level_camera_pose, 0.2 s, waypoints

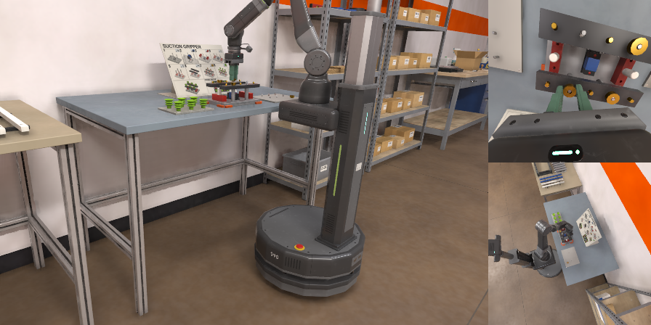R -45 187 1833, 0 100 0, -48 0 -88, 25. Base. Camera 1153, 1 33 94, 100 -5 0
R489547708500600500452500412025 B500500500

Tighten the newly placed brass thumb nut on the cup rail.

R489547708500600500414500448000
